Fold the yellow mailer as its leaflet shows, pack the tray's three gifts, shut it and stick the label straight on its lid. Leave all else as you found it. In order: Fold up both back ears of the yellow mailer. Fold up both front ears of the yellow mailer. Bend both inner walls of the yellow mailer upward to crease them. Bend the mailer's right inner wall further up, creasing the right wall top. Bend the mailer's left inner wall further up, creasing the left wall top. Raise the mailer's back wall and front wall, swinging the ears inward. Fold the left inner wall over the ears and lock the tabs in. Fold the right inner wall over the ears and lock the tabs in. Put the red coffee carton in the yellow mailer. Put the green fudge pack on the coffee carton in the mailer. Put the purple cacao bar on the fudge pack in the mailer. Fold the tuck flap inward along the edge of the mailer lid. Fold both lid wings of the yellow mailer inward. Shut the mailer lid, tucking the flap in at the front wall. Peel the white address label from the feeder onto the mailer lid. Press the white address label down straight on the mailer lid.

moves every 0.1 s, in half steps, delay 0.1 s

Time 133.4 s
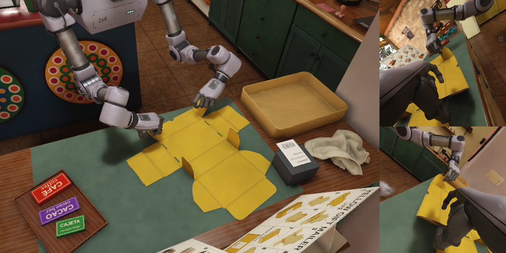C545 R475705452521597511586477545024t515519609i523573610m505544574r489540566l473538560e408688499 L523706489484597483566523572024t516481609i523427610m505456574r489460566l473462560e498687570

R525488520506500487500t501501500 L474486481489500509500
R526492521509500484500 L472492480486500512500t500499500
R526498521512500478500t501502500 L471498479482500516500
R528504523513500474500 L471504479478500521500t500498500
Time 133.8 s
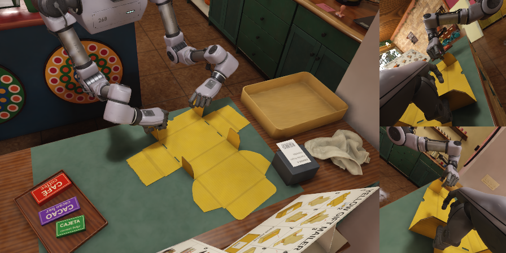C545 R482703457532593516583464543024t516519609i523573610m505544574r489540566l473538560e409688502 L516703483476593473563536569024t515481608i523427610m505456574r489460566l473462560e495688570

R528512523514500472500t500502499 L471512479478500521500
R528520523514500472500 L471520479478500521500
R524528519513500477500 L475528480480500519500
R519532515510500480500 L480534487484498515500
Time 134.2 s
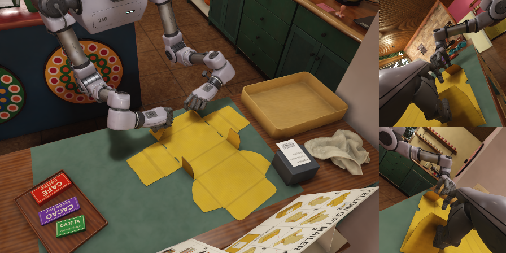C545 R487705461547585524575447540023t516521608i523573610m505544574r489540566l473538560e404689503 L511705479464585461557553563023t515480608i523427610m505456574r489460566l473462560e493689572

R512534511508500485500 L487534491488498510500
R507526507505502491500t500499501 L491526495492500506500
R503514503 L497514497
Lt500501500
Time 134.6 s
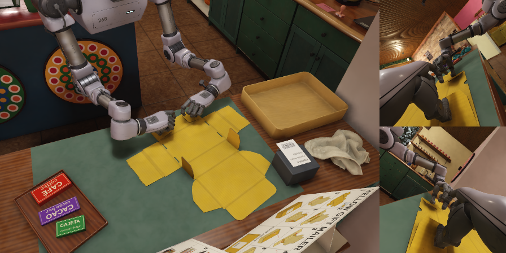C545 R490710463554579528570439536023t515521608i523573610m505544574r489540566l473538560e402689503 L508710477459579454553561558022t515479608i523427610m505456574r489460566l473462560e492689573

Rt500499500
R491496498499498501500 L505496507503500500500
R475470483494498513500 L524470522511500491500t501502501
R459444468488500522500t500498500 L541446532518500484500t501503501
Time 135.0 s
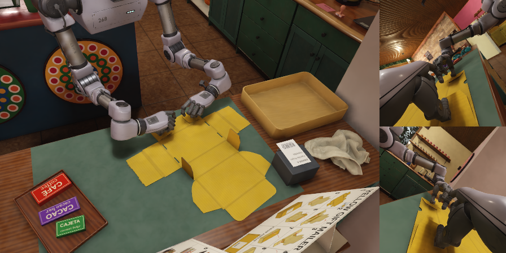C545 R487708462551582526573443538023t515520608i523573610m505544574r489540566l473538560e401690502 L510708479461582457555558561022t515479608i523427610m505456574r489460566l473462560e494689574

R457436464486500528500 L548438533523500478500
R457446464484500529500 L547444532525500479500t500501500
R454454461487500526500 L548454533522500482500t500499500
R450466454490498523500 L558468537518502484500
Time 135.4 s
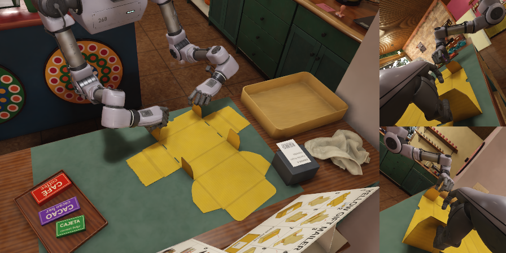C545 R477697453534592517582462543024t515519608i523573610m505544574r489540566l473538560e402689496 L521697487474592472562538568024t516481609i523427610m505456574r489460566l473462560e503686575

R446490440491496519500t500501500 L572490536515504487500
R444506428491496516500 L582506534512506490500
R451514429494496513500 L581514527511506491500
R466518434495496512500 L573520515509504490500
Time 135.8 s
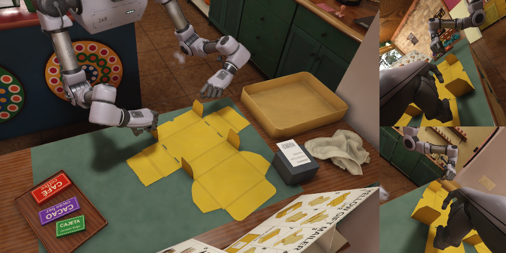C545 R467697442524596512584473546023t515520608i523573610m505544574r489540566l473538560e393687480 L535697493481596480567528569023t516480609i523427610m505456574r489460566l473462560e516679578

R482532427493494510500 L575532498509504490500
R495542414492494512500 L583542483511506488500
R501544409491494513500 L585544475511508488500
R503546416491494513500 L578548474511506488500
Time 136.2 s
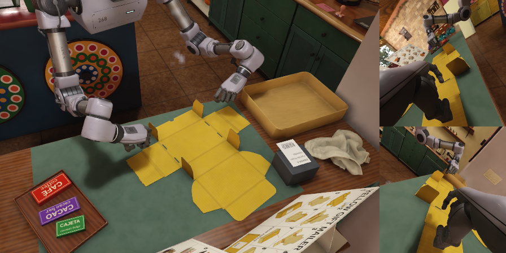C545 R464704425515598509584482551023t515520608i523573610m505544574r489540566l473538560e396682469 L551704493487598487571518568023t516480609i523427610m505456574r489460566l473462560e522675566

R503554435492496512500 L563556479509504490500
R502552459493498510500 L540552485508502491500
R501530482 L518532495
R501510496
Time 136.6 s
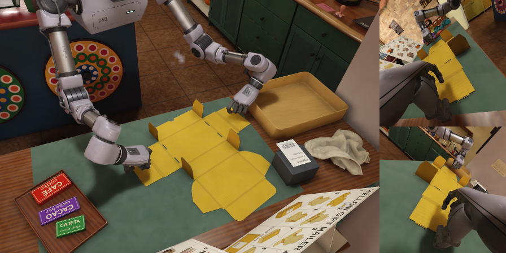C545 R464714413507600505584491554023t515520608i523573610m505544574r489540566l473538560e403678463 L563714489492599494573510567023t516480609i523427610m505456574r489460566l473462560e524671555

L500500500
L499500499
R500500500
hold
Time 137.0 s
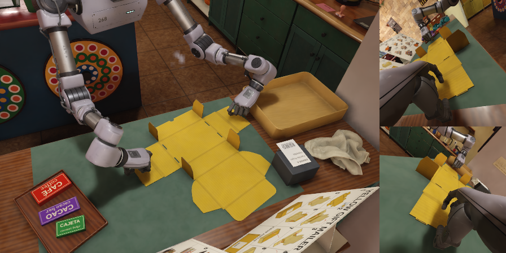C545 R464714413507600504584491554023t515520608i523573610m505544574r489540566l473538560e403678463 L564714489493600494573509567023t516480609i523427610m505456574r489460566l473462560e524671555

R501500499
hold
R501498499
hold
hold
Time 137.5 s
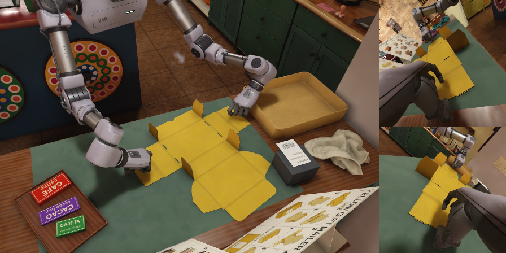C545 R464714412507600504584491554023t515520608i523573610m505544574r489540566l473538560e403678463 L563714489493600494573509567023t516480609i523427610m505456574r489460566l473462560e524671555

R498516496500502500500 L500514494501500499500
R498528496 L498524490
R500522497 L494520489
R506508503 L494508492
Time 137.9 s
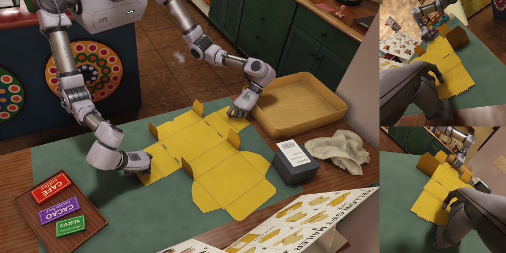C545 R464718412507600505584491553023t515520608i523573610m505544574r489540566l473538560e403678463 L563718487493600494573509567023t516480609i523427610m505456574r489460566l473462560e523671553

R509502505 L494502495t499500500
R504500504 L491502495
R494500497 L484502491
R485500489 L478502485
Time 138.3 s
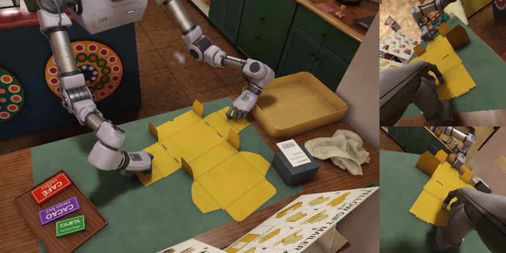C545 R465718412507600504584492553025t515518608i523573610m505544574r489540566l473538560e403678464 L562718486494600495573508567025t515482609i523427610m505456574r489460566l473462560e522672552

R478500485 L472504480500500500500
R477500484 L472504480t500497500
R477502484t501503500 L474504481
R479502484 L474502481
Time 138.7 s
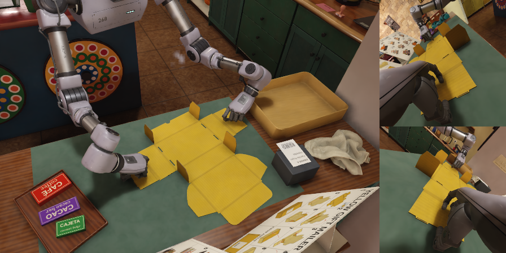C545 R460718409507600504584492553026t515518609i523573610m505544574r489540566l473538560e400677461 L557718483494600495573508567026t515483609i523427610m505456574r489460566l473462560e518673550

R478502483t501504500 L474502481t501496500
R478498485 L474502481t501495499
R487488494 L480492487t501494499
R499476501501500499500t501505499 L487478491499500501500t501494499
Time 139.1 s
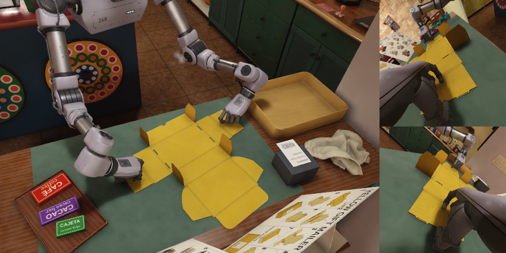C545 R456717406507600504584492553026t515517609i523573610m505544574r489540566l473538560e397676459 L553717480494600495573508567026t515483609i523427610m505456574r489460566l473462560e515675548

R510464507503500494500 L491462492495500506500t501493499
R517456511507500490500t501507498 L488454489492500509500
R521454516511500485500t501508498 L479454484488500513500t502491499
R525458520512498484500t501509498 L472460480487500515500t502490498
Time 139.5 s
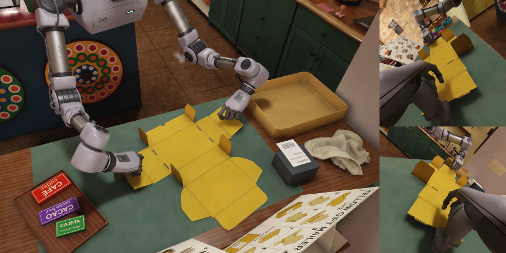C545 R459707407514599508584484552028t515515609i523573610m505544574r489540566l473538560e395675457 L551707477488599489573516567028t515485609i523427610m505456574r489460566l473462560e517674550

R531466525513498480500t501510498 L466466477484500518500
R532476527513500480500t501511498 L465476476484500518500t502488498
R522492523511500485500t500512499 L469492483489500515500t502488499
R506506514507500493500 L483506495495500509500t501488499
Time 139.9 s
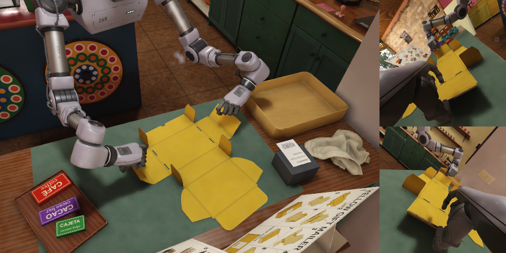C545 R463701410523596514581473552021t516522606i523573610m505544574r489540566l473538560e394675456 L547701474481596481571527565022t516479607i523427610m505456574r489460566l473462560e518674551

R483512495507498493500t500506500 L506512514495502509500
R464508480508496488500t500501501 L524508527492504512500t500497501
R467484483508494488500t500498502 L524486527489506512500t500501502
R481462488507492490500t500495502 L518462516492508509500t499505502
